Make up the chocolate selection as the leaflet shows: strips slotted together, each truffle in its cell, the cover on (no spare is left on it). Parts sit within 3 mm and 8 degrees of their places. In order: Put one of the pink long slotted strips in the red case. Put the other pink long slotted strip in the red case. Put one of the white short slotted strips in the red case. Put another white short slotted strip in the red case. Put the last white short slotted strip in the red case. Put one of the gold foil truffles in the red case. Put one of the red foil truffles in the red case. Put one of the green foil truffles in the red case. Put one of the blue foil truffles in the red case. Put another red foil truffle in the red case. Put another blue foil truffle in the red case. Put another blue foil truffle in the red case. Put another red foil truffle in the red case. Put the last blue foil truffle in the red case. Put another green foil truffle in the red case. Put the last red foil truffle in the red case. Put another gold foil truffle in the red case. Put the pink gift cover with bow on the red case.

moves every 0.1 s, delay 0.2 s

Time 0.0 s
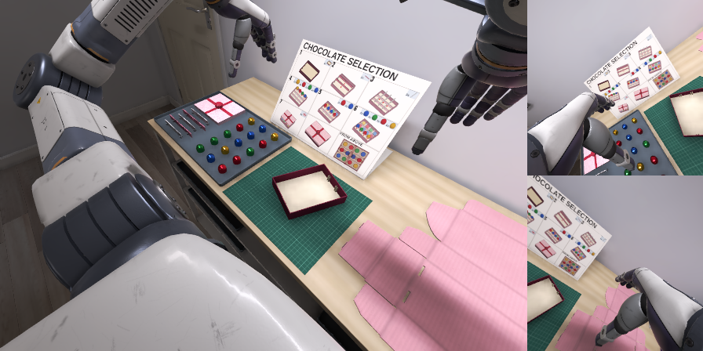C549 R566549316500600500573500568096t515488623i521606624m504606625r487607622l472604602e604515239 L495551377500600500427500432096t515512623i521394624m504394625r487393622l472396602e411548339 E547549

hold
Lm500502500
Li498500500m500519499r500511501l500502501
Li496500500m500544485r500542494l502524507
Li495500500m501556462r502564467l506554496
Lm502543456r503553448l507562468
Li498500500m502519467r502525453l504540454
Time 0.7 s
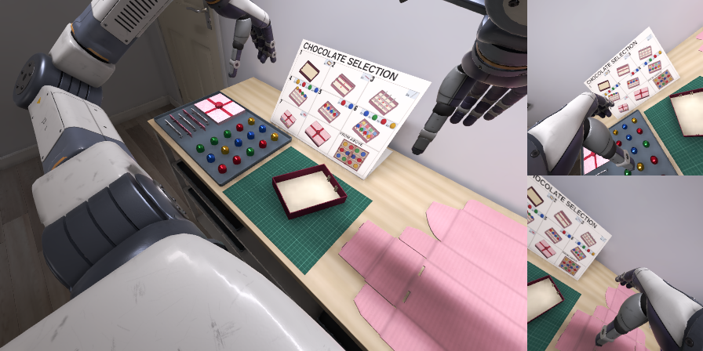C549 R566549316500600500573500568096t515488623i521606624m504606625r487607622l472604602e604515239 L495551377500600500427500432087t515512623i518395624m504426618r487420621l473409608e411548339 E547549

Lr501504475
Lm501501493l500500485
Lt500499500i499501500m500500496r500500497l501500494
R505500495e503496493 Lt500489501i499511501l501500496
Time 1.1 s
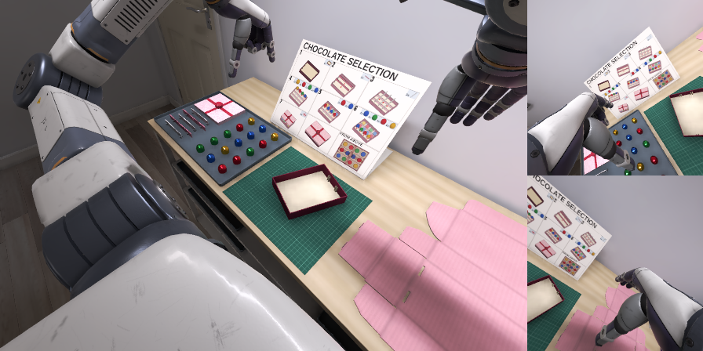C549 R566549316500600500573500568096t515488623i521606624m504606625r487607622l472604602e604515239 L495551377500600500427500432072t515512623i516395624m506456578r490460569l478461564e411548339 E547549

R512500487e508491481 L500498500t500488501
R522499476e516492469 Lt500485501i500515501
R531500465e523499460 Lt500487500i500513500
R537500460 Lt500487500i500513500
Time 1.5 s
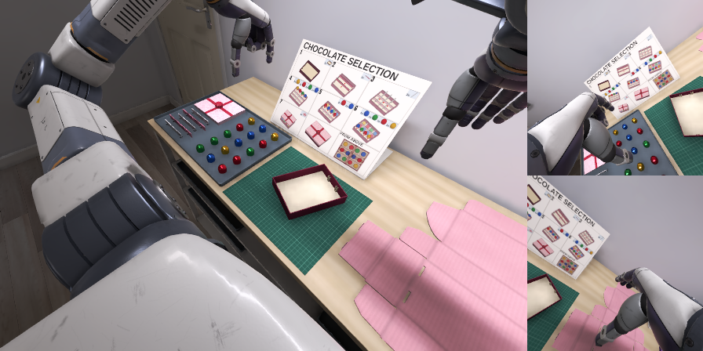C549 R569549313500600500573500568096t515488623i521606624m504606625r487607622l472604602e605513236 L495550377500600500427500432056t515502624i515405625m506456575r490460566l479461560e411547339 E547549

R539500458 Lt500487500i500512500
R539500458 Lt500488500i500512500
R538500459 Lt500490500i500512500
R539500458 Lt500491500i500512500
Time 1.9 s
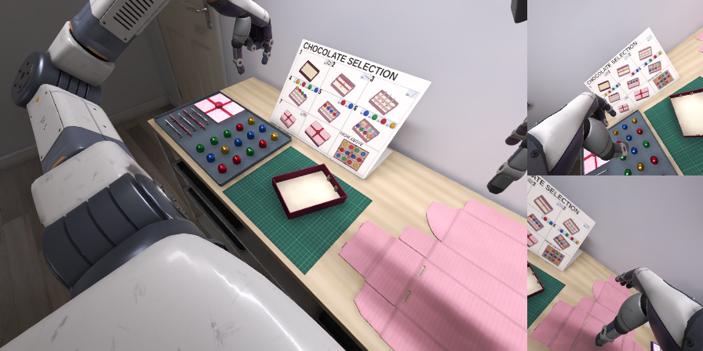C549 R583549297500600500573500568096t515488623i521606624m504606625r487607622l472604602e615515218 L495550377500600500427500432033t515486624i515421625m506456575r490460566l479461560e411547339 E547549

R539500458 Lt500491500i501512500
R538500459 Lt500491500i500505500
R538500459 Lt500490500i500505500
R538500459 Lt500496499i500506499m500500499r500500499
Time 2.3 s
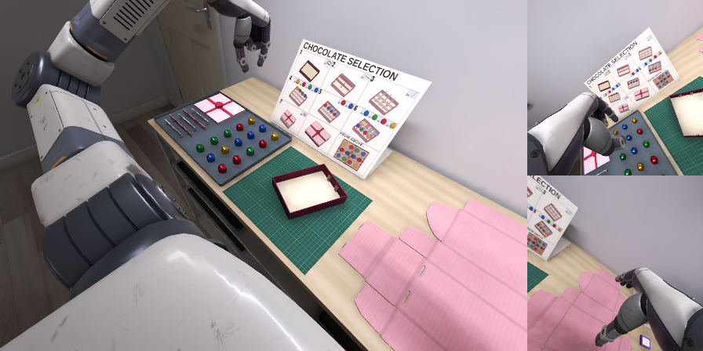C549 R599549280500600500573500568096t515488623i521606624m504606625r487607622l472604602e622521197 L495550377500600500427500432014t515475624i515436626m506456575r490460566l479461560e411547339 E547549

R539500458e497517448 Lt501483494i503522493m500500497r500500497l500500498
R539500458e493515449 Lt500495498i501506498m500500499r500500499l501500500
R539500458 Lt501484495i502513495m500500498r500499498l500500498
R537500460 Lt499505503i498490503m500500502r500500502l500500501
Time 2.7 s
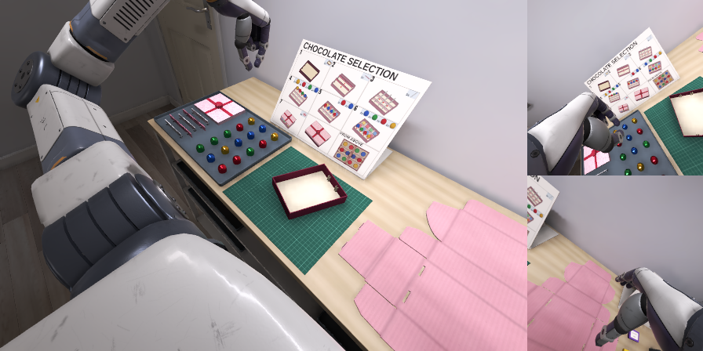C549 R614549264500600500573500568096t515488623i521606624m504606625r487607622l472604602e623528176 L495550377500600500427500432000t516463622i517449622m506456573r490460565l479461559e411547339 E547549

R535500462 Lt500502501i500498501m500500501r500500501
R529500469 Lt500507502i499492502
R521500477 Lt500504501i499495501
R512499487
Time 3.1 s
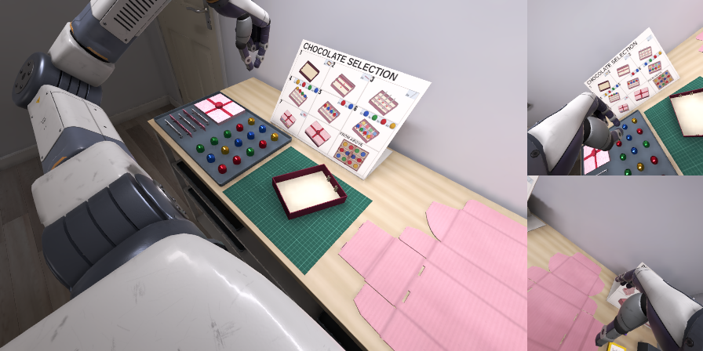C549 R630550247499600500573500568096t515488623i521606624m504606625r487607622l472604602e618537155 L495550377500600500427500432000t515464623i517445624m506456574r490460566l478461559e411547339 E547549

Li499498501
R501500500
hold
hold
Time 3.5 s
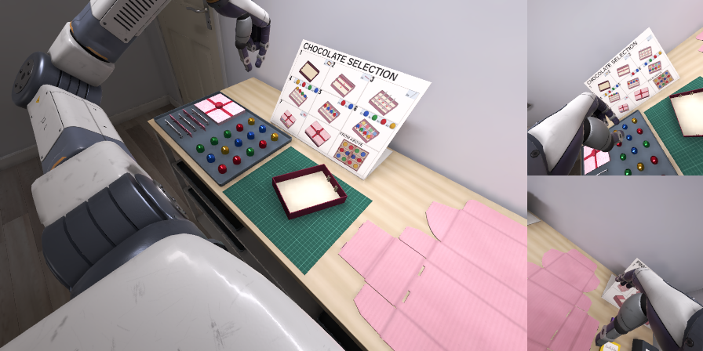C549 R633549243500600500573500568096t515488623i521606624m504606625r487607622l472604602e617538152 L495550377500600500427500432004t515467624i516440625m506456574r490460566l478461559e411547339 E547549

B500501501
B500504510
B500510525
B500517542
B501523556
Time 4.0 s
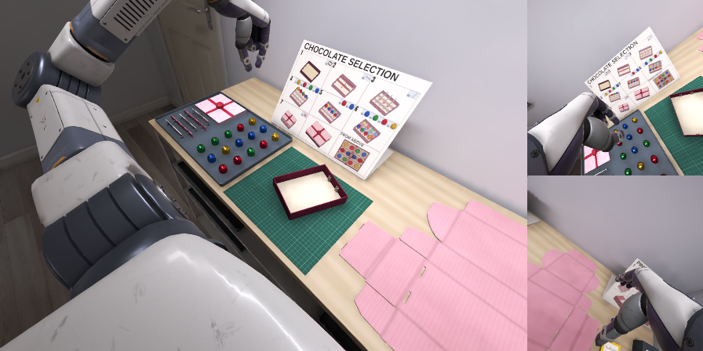C549 R633550244500600500573500568096t515488623i521606624m504606625r487607622l472604602e617538153 L495550377500600500427500432004t515467624i516440625m506456574r490460566l478461559e411547339 E547549

B502526566
B503528570
B504528570
B506525564
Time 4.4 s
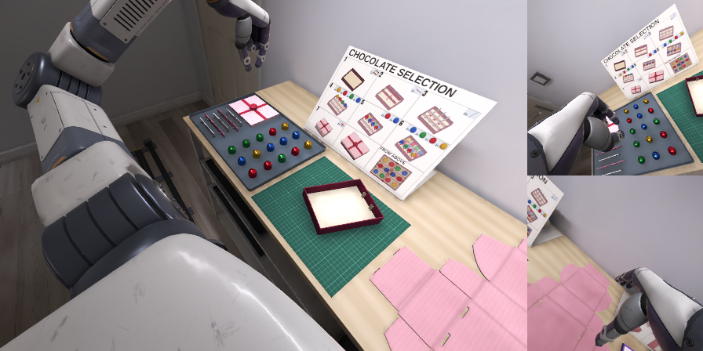C549 R633549244500600500573500568096t515488623i521606624m504606625r487607622l472604602e617538152 L495551377500600500427500432004t515467624i516440625m506456574r490460566l478461559e411547339 E547549

B506521555
B505515541
B503509525
hold
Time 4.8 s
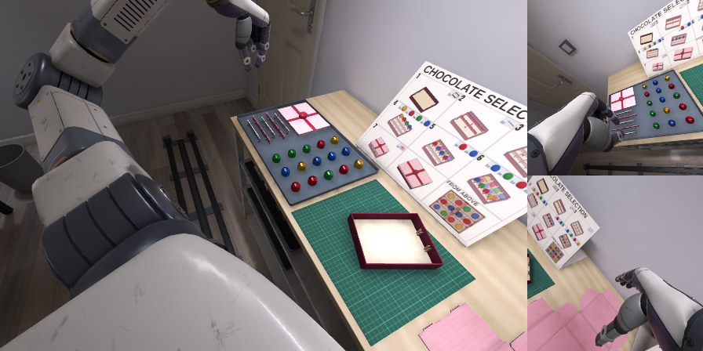C549 R633549243500600500573501568096t515488623i521606624m504606625r487607622l472604602e617538152 L495551377500600500427500432004t515467624i516440625m506456574r490460566l478461559e411548339 E547549

hold
hold
hold
hold
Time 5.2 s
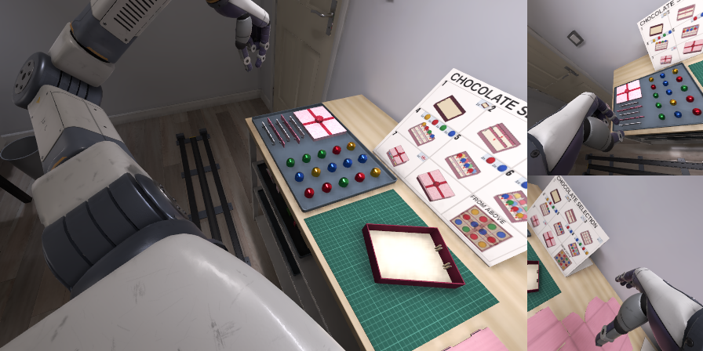C549 R633549243500600500573500568096t515488623i521606624m504606625r487607622l472604602e617538152 L495550377500600500427500432004t515467624i516440625m506456574r490460566l478461559e411547339 E547549

hold
hold
hold
hold
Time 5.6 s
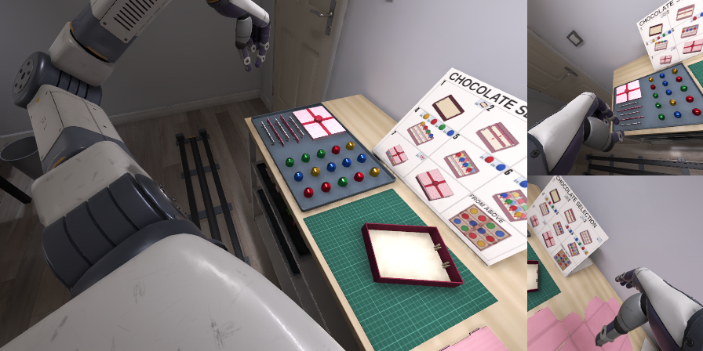C549 R633549243500600500573500568096t515488623i521606624m504606625r487607622l472604602e617538152 L495551377500600500427500432004t515467624i516440625m506456574r490460566l478461559e411547339 E547549

hold
hold
R500504500e500504500 L500504500e500504500
R500512500e500512500 L500511500e500512500
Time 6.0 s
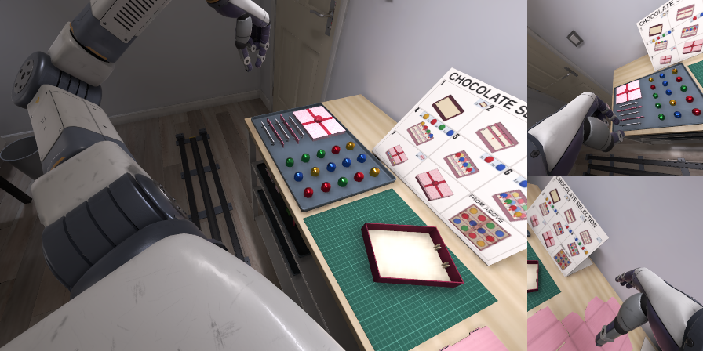C549 R633550244500600500573500568096t515488623i521606624m504606625r487607622l472604602e617538152 L495550377500600500427500432004t515467624i516440625m506456574r490460566l478461559e411547339 E547549

R500520500e500519499 L500520500e500521500
R500525500e500523499 L500525500e500526500
R500524500e500523499 L500525500e500525500
R500520500e500520500 L500521500e500520500
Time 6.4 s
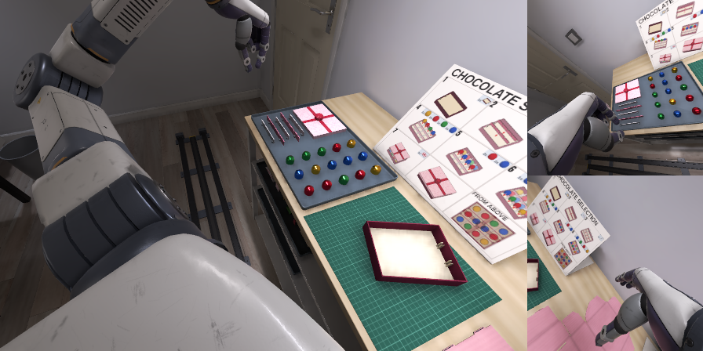C549 R633550244500600500573500568096t515488623i521606624m504606625r487607622l472604602e617538152 L495551377500600500427500432004t515467624i516440625m506456574r490460566l478461559e411548339 E547549

R500512500e500515501 L500512500e500511499
hold
hold
hold
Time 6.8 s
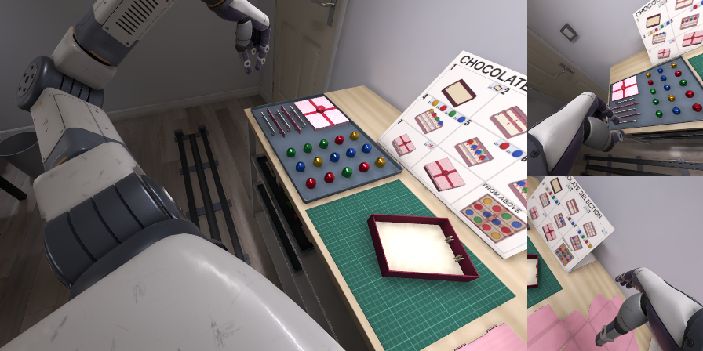C549 R633550243500600500573500568096t515488623i521606624m504606625r487607622l472604602e617538152 L495551377500600500427500432004t515467624i516440625m506456574r490460566l478461559e411548339 E547549

hold
hold
E497500
E479497
E448492
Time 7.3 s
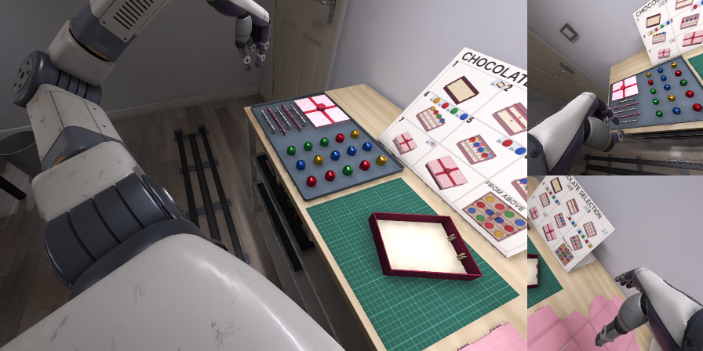C549 R633549244500600500573500568096t515488623i521606624m504606625r487607622l472604602e617538152 L495550377500600500427500432004t515467624i516440625m506456574r490460566l478461559e411547339 E547549

E416486
E397483
E398484
E421488
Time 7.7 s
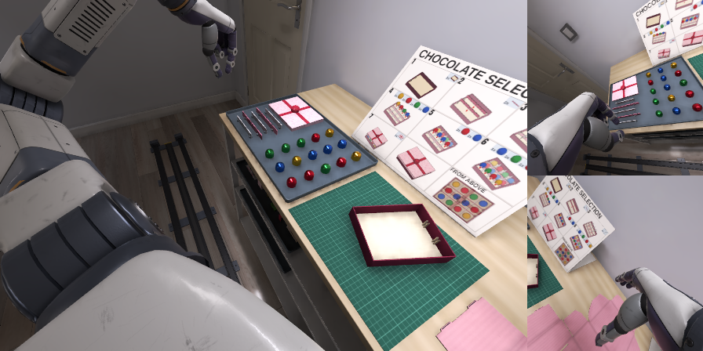C547 R627550272500600500556500583096t515488623i521606624m504606625r487607622l472604602e631538179 L462551372500600500444500417004t515467624i516440625m506456574r490460566l478461559e389548316 E535547

hold
hold
hold
hold
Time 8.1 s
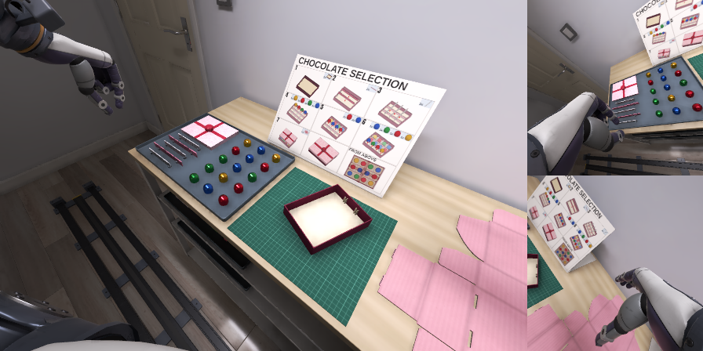C544 R607551308500600500528500596096t515488623i521606624m504606625r487607622l472604602e640540221 L421552352500600500471500404004t515467624i516440625m506456574r490460566l478461559e368549277 E517545

hold
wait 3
L500501502
L499503504500501499500
L497506507499501498500
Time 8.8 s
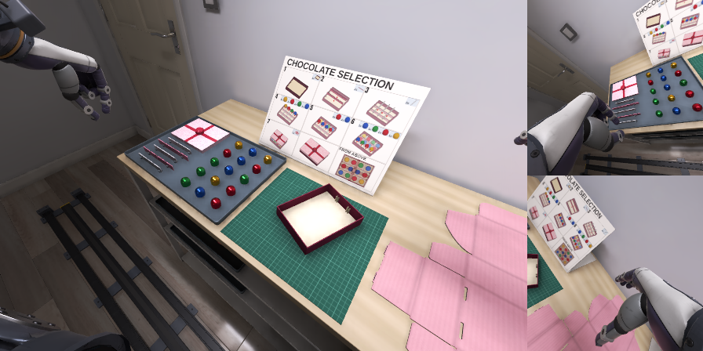C544 R605551310500600500526500597096t515488623i521606624m504606625r487607622l472604602e640540224 L418552350500600500474500404004t515467624i516440625m506456574r490460566l478461559e367549274 E515544

L496509510499501496500
Re500500500 L495512513500502496500e501510503
L495515516500502495500e501514506
L495517520500503495500e502514507
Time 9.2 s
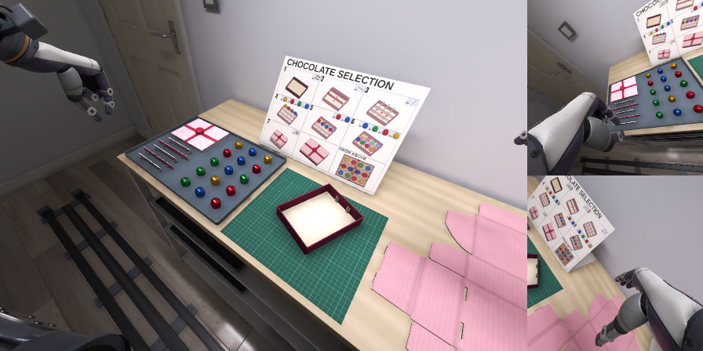C544 R605551310500600500526500597096t515488623i521606624m504606625r487607622l472604602e640540224 L416556354504600499472500404004t515467624i516440625m506456574r490460566l478461559e367551274 E515544

L496521522500503495500e503512509
L497523525500503495500e503513509
L499525527501504495500e505513512
L500526528501504495500e506513513
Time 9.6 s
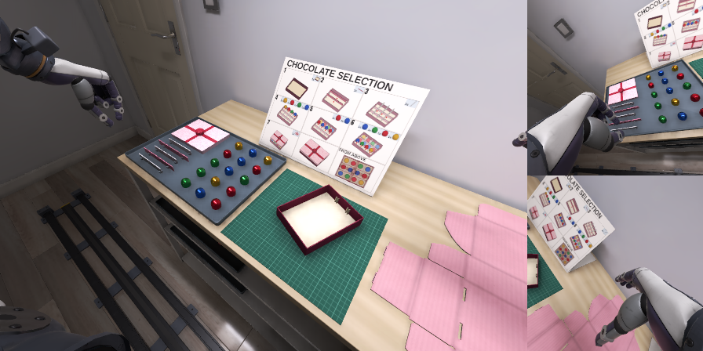C544 R605552310500600500526500597096t515488623i521606624m504606625r487607622l472604602e640540224 L415563361510599498468502405004t515467624i516440625m506456574r490460566l478461559e368555276 E515544

L502529529501504496500e506512512
L504529530502504497500e507511513
L506530531503505498500e508508515
L507530530503505499500e509506517
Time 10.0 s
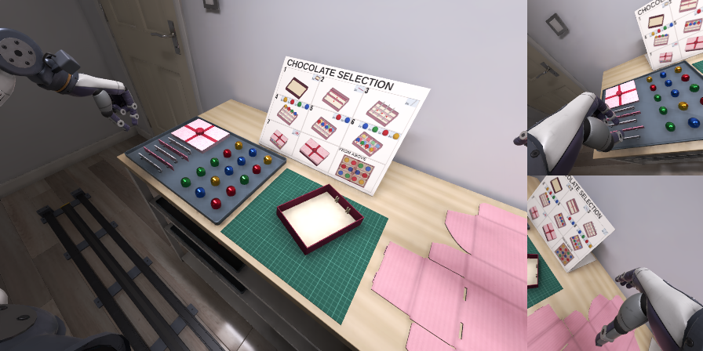C544 R605551310500600500526500597096t515488623i521606624m504606625r487607622l472604602e640540224 L415573373517599498463505407004t515467624i516440625m506456574r490460566l478461559e370560281 E515544

L507527529503505501500e509504516
L507525528503504502500e510503517
L508523527504504503500e510500517
L507521525504504503500e509497515
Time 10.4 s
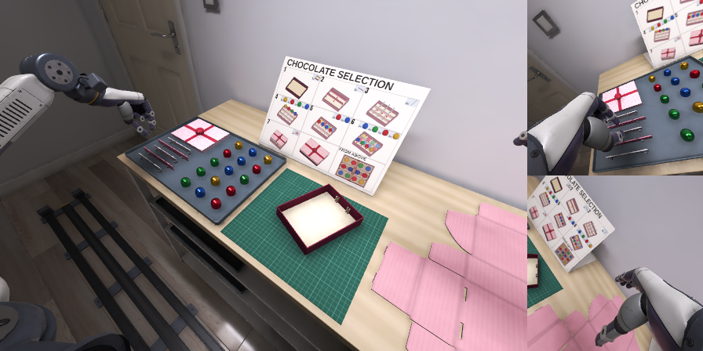C544 R605551310500600500526500597096t515488623i521606624m504606625r487607622l472604602e640540224 L418584385517599501457508410004t515467624i516440625m506456574r490460566l478461559e374563288 E515544

L505518522504503504500e509497515
L504514520504503505500e508497512
L503512518504503505500e507496510
L502509515503502504500e506496508
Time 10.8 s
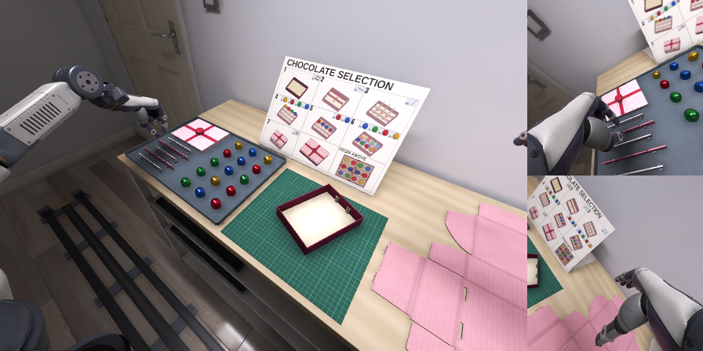C544 R605551310500600500526500597096t515488623i521606624m504606625r487607622l472604602e640540224 L420593395512599504452510413004t515467624i516440625m506456574r490460566l478461559e378563295 E515544

L501507512503501503500e505496508
L500504509502501503500e504498505
L500503505502501502500e502497504
Le500499500
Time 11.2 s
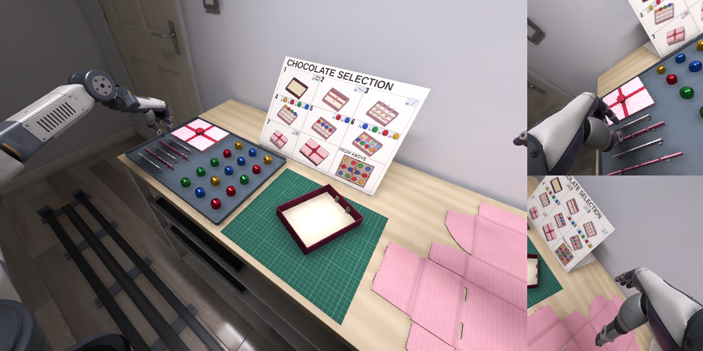C544 R605551310500600500526500597096t515488623i521606624m504606625r487607622l472604602e640540224 L421596401507599508449511415004t515467624i516440625m506456574r490460566l478461559e381561299 E515544

hold
L499500500
hold
hold
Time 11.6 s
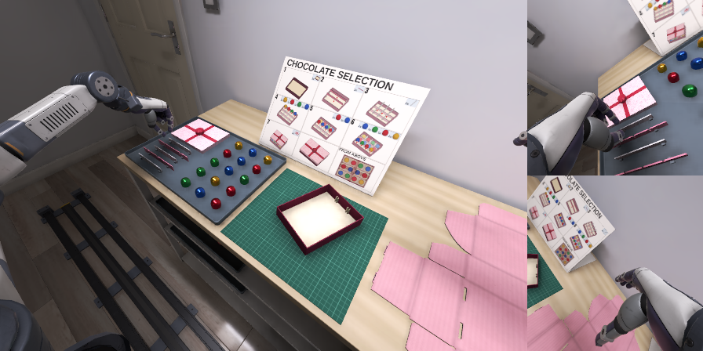C544 R605551310500600500526500597096t515488623i521606624m504606625r487607622l472604602e640540224 L421597402506599510448511415004t515467624i516440625m506456574r490460566l478461559e381561300 E515544

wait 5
L500508499
L500517499
L500526498499500501500
L500529499
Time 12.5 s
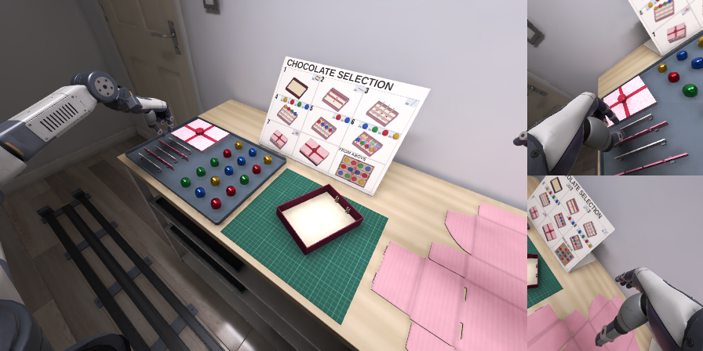C544 R605551310500600500526500597096t515488623i521606624m504606625r487607622l472604602e640540224 L421597402506599510448512415004t515467624i516440625m506456574r490460566l478461559e381561300 E515544

L500527499
L500521499
L500516500
L500514500
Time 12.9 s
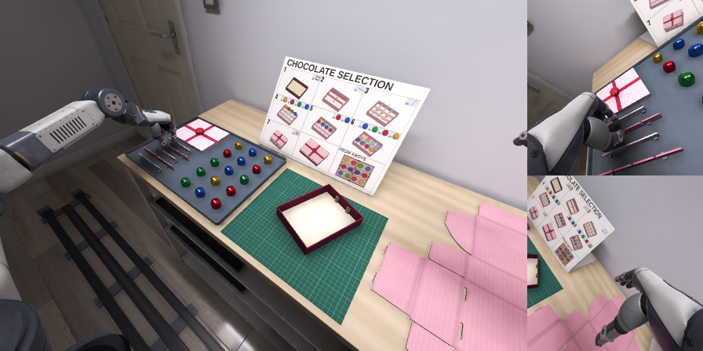C544 R605551310500600500526500597096t515488623i521606624m504606625r487607622l472604602e640540224 L421608401505599509448510415004t515467624i516440625m506456574r490460566l478461559e381564299 E515544

L500509500
hold
hold
Lt500495500i501505500
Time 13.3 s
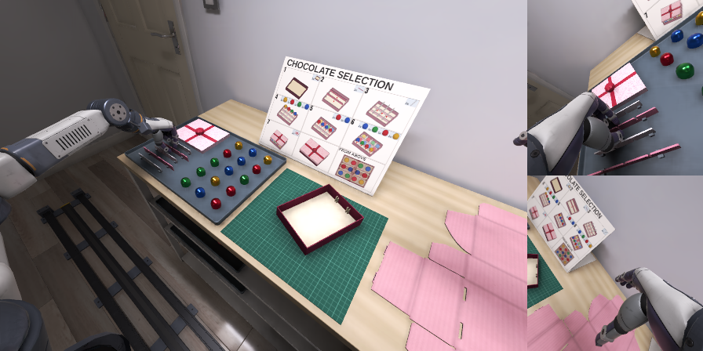C544 R605551310500600500526500597096t515488623i521606624m504606625r487607622l472604602e640540224 L421614401505599509448510415004t515467624i516440625m506456574r490460566l478461559e381566299 E515544

hold
Li501505500
Lt500496500i500505500
Lt500496500i500505500
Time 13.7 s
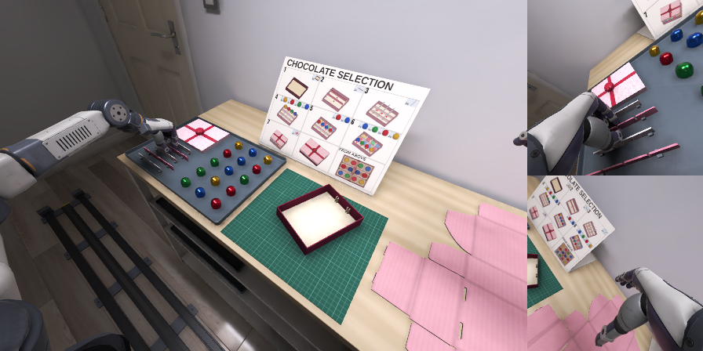C544 R605551310500600500526500597096t515488623i521606624m504606625r487607622l472604602e640540224 L421614401505599509448510415000t515464624i516443626m506456574r490460566l478461559e381566299 E515544

Lt500496500
Lt500499500
Lt500496498i501506498m500500498r500500499l501500499
Lm500500497r500500497l501500497
